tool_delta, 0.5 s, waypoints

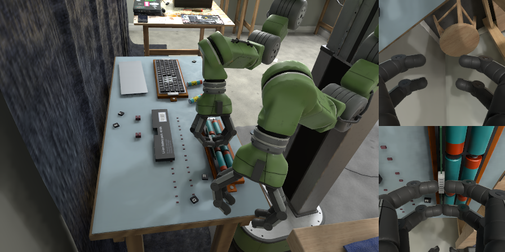R 98 480 504, 6 92 -38, 98 0 17, 4, tips 19 -10 131, 18 10 131, -18 7 129, -18 -7 130. L 130 435 264, -17 92 -34, 90 0 -44, 40, tips 18 28 131, 18 -28 131, -18 -28 131, -18 28 130. Base. Camera 522, 4 63 77, 100 -7 0

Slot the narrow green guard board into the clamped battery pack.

R496500488500500500502t500499500i500501500m500499501r500501501 L500500500500500500501t500500500i500500500m500500500r500500500 B500500500
